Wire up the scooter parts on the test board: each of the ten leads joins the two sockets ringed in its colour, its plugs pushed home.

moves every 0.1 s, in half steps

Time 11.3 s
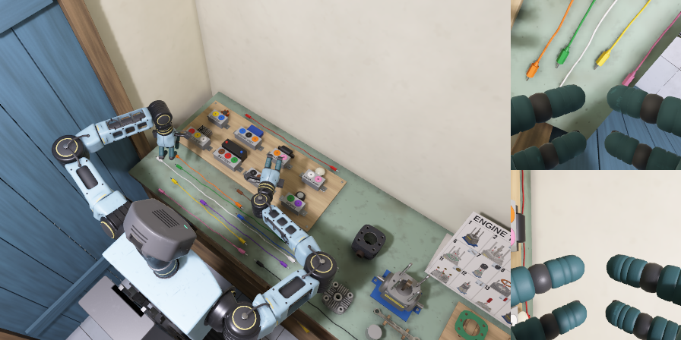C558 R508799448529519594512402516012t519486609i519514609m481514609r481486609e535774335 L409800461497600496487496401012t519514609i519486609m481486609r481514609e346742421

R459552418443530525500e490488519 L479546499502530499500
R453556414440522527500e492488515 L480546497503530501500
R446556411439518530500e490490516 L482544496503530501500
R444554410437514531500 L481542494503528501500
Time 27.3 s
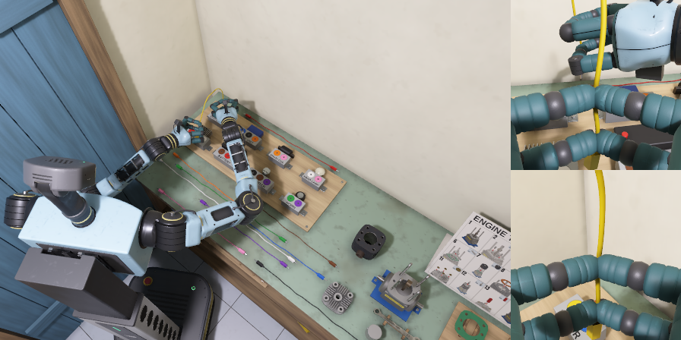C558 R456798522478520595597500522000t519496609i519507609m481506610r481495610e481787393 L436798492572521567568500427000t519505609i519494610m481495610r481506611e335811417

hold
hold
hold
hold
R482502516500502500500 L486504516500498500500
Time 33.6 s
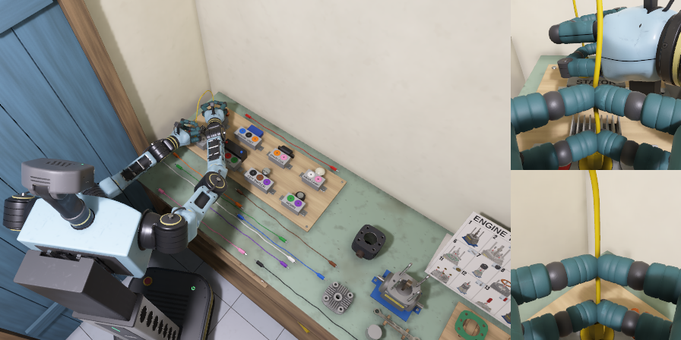C558 R443823543490521597599500510000t519495610i519507610m481506610r481495609e450791417 L426823512562521576578500437000t519505610i519493610m481495610r481506610e338808418

R497494499 L497494499
R496492497 L496492497
R496490497 L496492497
hold
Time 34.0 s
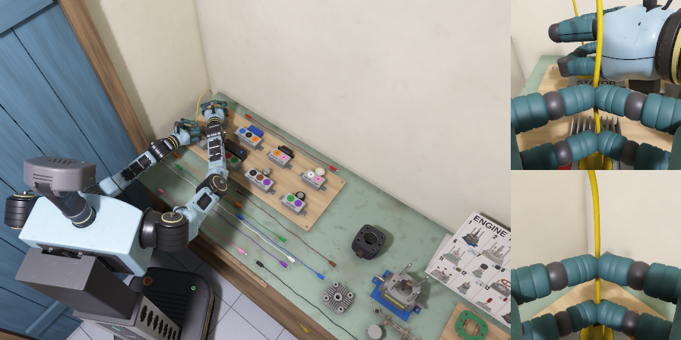C558 R443823543490522597599500510000t519495610i519507610m481506610r481495610e451793415 L427823513562521576578500437000t519505610i519493610m481495610r481506611e337809418

Lr500492495
Ri500494496m500493495r500506496 Lt500495497i500507495m500507495r500491494
Rt500505497i500493495m500492495r500507495 Lt500495496i500508494m500508494r500491493
Ri500492495m500491494 Lt500494496r500490493
Rt500505496i500492494m500491493r500508494 Li500509494m500509493r500490492
R495496496t500506496i500491494m500490493r500509494 L498498496t500494495i500510493m500510492r500489491
R495498496t500506495i500490493m500490492r500509493 L498502496t500493495i500510492
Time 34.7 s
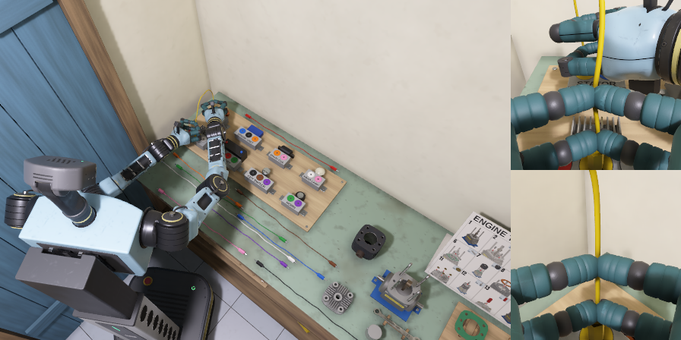C558 R443823544490521597599500510000t519495610i519507610m481506610r481495610e451794415 L426823512562521576578500437000t519505610i519493610m481495610r481506611e337810417

R495500496i500490492m500489492r500510492 L496504497i500511492m500511492r500488491
R496502497t500507495i500489492m500488491 Lt500493494i500511491m500511491r500488490
R496504497t500507494i500489491r500511491 Lt500492494i500512491m500512490r500487489
R495506494i500488491m500487490r500512491 Li500512490
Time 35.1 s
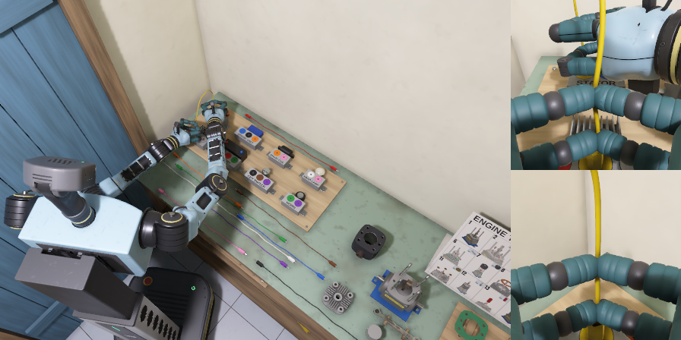C558 R443823544490521597599500510000t519495610i519507610m481506610r481495610e451793415 L426823512562521576578500437000t519505610i519493610m481495610r481506611e337809417

R496508493t500506495i500491493m500490492r500509493 Lt500492493i500513490m500513489r500486488
R501510493t500504497i500494496m500493495r500506496 Lt500491493i500514489
R503512496m500494496 Lt500491492i500514488m500514488r500485487
R500514500 Lm500514487r500484486
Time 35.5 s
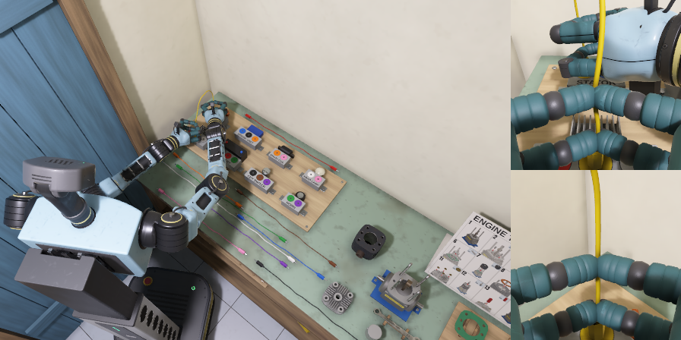C558 R443823543490520597599500511000t519495610i519507610m481506610r481495610e451793415 L426823512562521576578500437000t519505610i519493610m481495610r481506611e337809417

R497516499 Lt500491493i500513489m500513489r500485488
R495518496 Lt500493495i500511492m500511492r500488491
R497520495 Lt500495496i500508494m500508494r500491493
R502522495 Lt500496498i500506497m500506496r500493495
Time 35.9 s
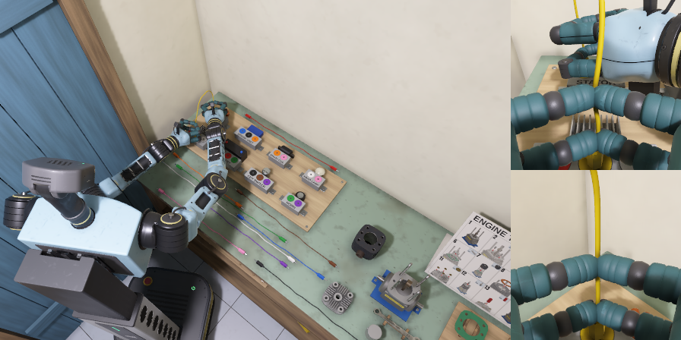C558 R442823543490520597599500510000t519495610i519507610m481506610r481495610e450792416 L426823512562521576578500437000t519505610i519493610m481495610r481506611e337809417

R504522498
R503524501 Li500506496
R501526502m500492495 Lt500496497m500506495r500493494
R502528499m500494496 Lt500496496i500507494m500507494r500492493
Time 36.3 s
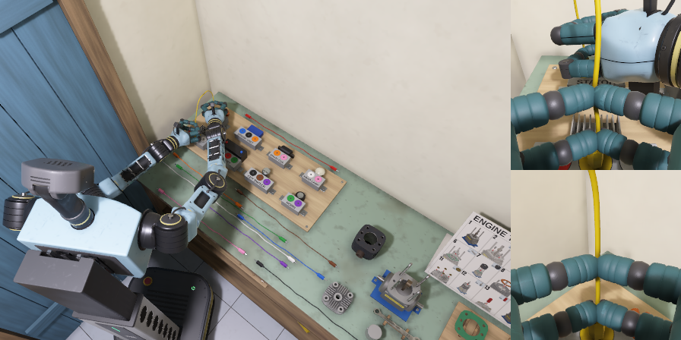C558 R443823543490520597599500511000t519495610i519507610m481506610r481495609e450791417 L426823512562521576578500437000t519505610i519493610m481495611r481506612e337809418

R501528497r500506497 Lt500495496i500508494r500491493
Lm500508494
Rm500493496 Lt500494496i500509494m500509493r500490492
Lt500494495i500509493m500509492r500489491
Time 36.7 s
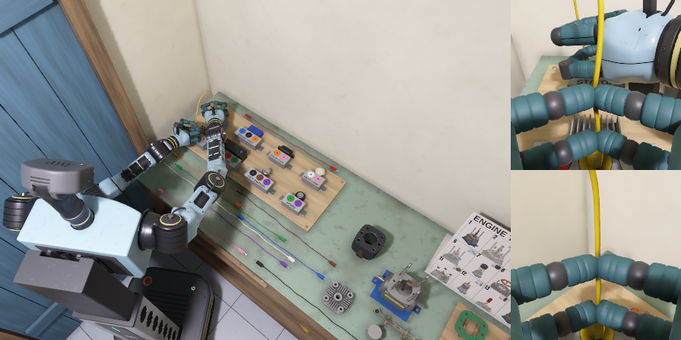C558 R443824543490520597599500511000t519495610i519507610m481506610r481494609e450791417 L426823512562520576578500437000t519505610i519493610m481495611r481506612e337809418

Li500510493m500510492
Rr500507496 Lt500493495i500511492m500511491r500488490
R501524497i500493495m500492495 Lt500493494i500511491r500488489
R499514498t500505496i500492494m500491494r500508495 L501500502i500512491m500512490r500487489
R497504499r500509494 Lt500492493i500512490r500487488
R497496499t500506496i500491494m500490494 Li500513490m500513489r500486488
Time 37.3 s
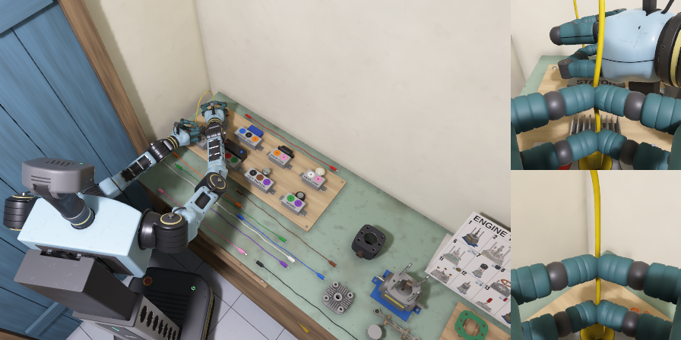C558 R442823543490521597599500510000t519495610i519507610m481506610r481495609e450792416 L426823512562521576578500437000t519505610i519493610m481495610r481506611e337809418

R497492499 L498498501t500494495i500510493m500510492r500489491
Rt500504497i500495496m500493496r500506497 Lt500496497i500507496m500507495r500492494
Li500506496m500506495r500493494
Rm500494496
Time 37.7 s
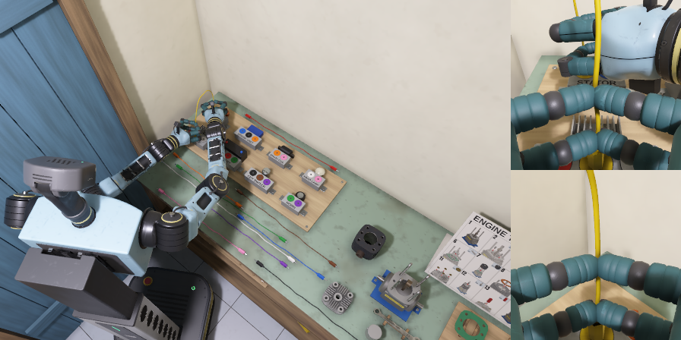C558 R443823543490521597599500510000t519495610i519507610m481506610r481495610e451793415 L426823512562521576578500437000t519505610i519493610m481495610r481507611e337809417

hold
Ri500494496m500493495 Li500507495m500507495r500492494
Ri500493495r500507495 Lm500507494r500491493
Rt500505497m500492495r500508495 Lt500495496i500508494m500508494
Rt500503497i500494495m500493495r500506495 Lt500497497i500506495m500505495r500493494
Rt500498498i500499497m500499497r500500497 Lt500507500i500495499m500495499r500504498
Rt500492499i500505499m500506498r500494499 Lt500518502i500484501m500482501r500516500
